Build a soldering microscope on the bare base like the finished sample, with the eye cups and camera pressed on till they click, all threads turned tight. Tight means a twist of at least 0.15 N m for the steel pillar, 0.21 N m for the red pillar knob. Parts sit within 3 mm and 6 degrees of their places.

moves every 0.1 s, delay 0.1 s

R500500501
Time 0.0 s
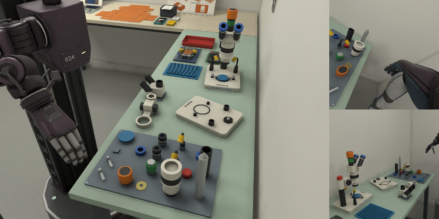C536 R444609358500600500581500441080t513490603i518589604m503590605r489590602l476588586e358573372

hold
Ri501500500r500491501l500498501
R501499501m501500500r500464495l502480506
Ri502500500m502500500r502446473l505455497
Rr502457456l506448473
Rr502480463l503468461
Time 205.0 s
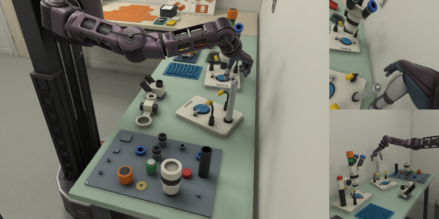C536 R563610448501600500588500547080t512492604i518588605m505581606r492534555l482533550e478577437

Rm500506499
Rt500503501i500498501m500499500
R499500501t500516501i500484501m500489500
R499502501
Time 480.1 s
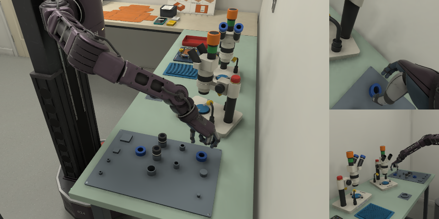C536 R531650404500600501596501473049t513508605i520570606m505571605r492534555l482533550e451572406

R499505498500501500500
R499501500
hold
hold
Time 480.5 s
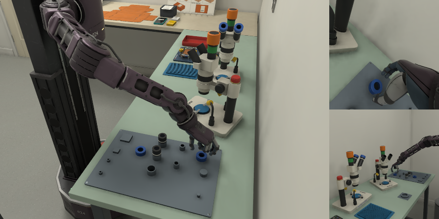C536 R531654402500600500596500471049t513508605i520570606m505571605r492534555l482533550e451575407

hold
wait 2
R500502501
R500506501
R500510502
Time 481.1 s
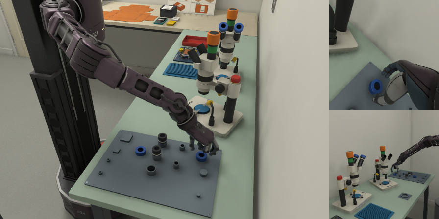C536 R531654402500600500596500471049t513508605i520570606m505571605r492534555l482533550e451575407

R500513501
R500512501499500499500
R499508501
hold
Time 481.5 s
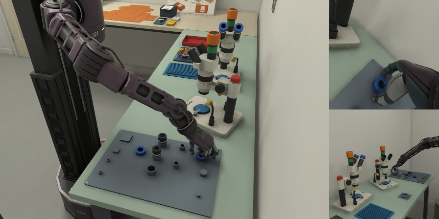C536 R531660402500600500596500471049t513508605i520570606m505571605r492534555l482533550e453578408

R499500501500500500500
hold
hold
Rt500505500i500495500m500495500
hold
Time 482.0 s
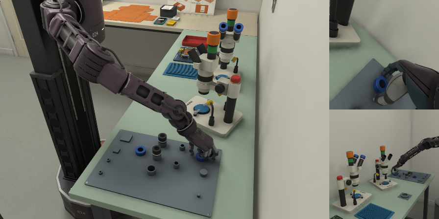C536 R531660402500600500596500471049t513508605i520570606m505571605r492534555l482533550e453579408

Ri500495500m500495500
Rt500504500i500495500m500495500
Rt500504500i500494500m500495500
Rt500504500i500494500m500495500
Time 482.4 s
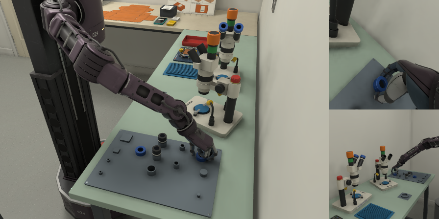C536 R531660402500600500596500471038t513513605i520564606m505565605r492534555l482533550e453579408

Rt500504500i500494500m500495500
Rt500500499i500498500m500495500
Rt500505499i499497499m500499499
Rt501513498i499495499m500497499r500501498l500500498
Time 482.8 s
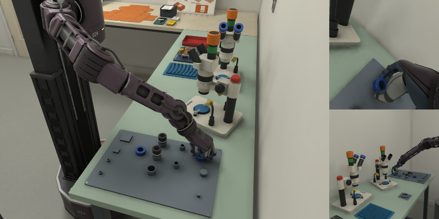C536 R531660402500600500596500471032t513515605i521559606m505560606r492534555l482533550e453579408

Rt501519496i499492498m500495498r500500497l501500498
Rm500493498
Rt501518496i499490497m500491497r500500498l501501498
Rt501517496r500500498
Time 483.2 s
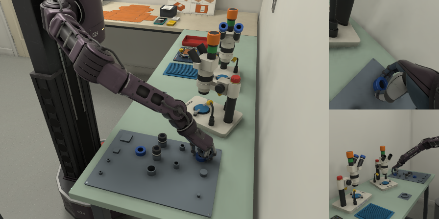C536 R531660402500600500596500471030t513517604i520559606m506560605r492534553l482533548e453579408

Rr500500498l500500498
Rr500500498l500500498
hold
Rt502517496i498491498r500500498l500500498
R500495502
